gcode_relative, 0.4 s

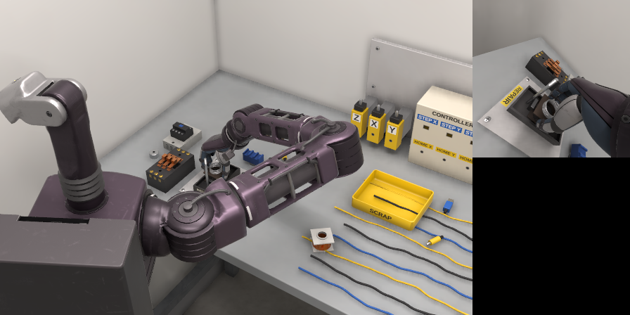R 480 -140 40, 0 0 -100, 49 87 0, 36, tips 15 15 105, 19 65 107, 3 63 107, -11 76 102, -23 78 91. Base. Camera -685 -349 1042, 77 11 -63, 10 -99 -4

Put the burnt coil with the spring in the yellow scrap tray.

G91 G1 X0.0 Y-0.1 Z10.0 A0.0 B0.0 C0.0 S21.5
M100 (thumb) -1.1 -0.4 0.1
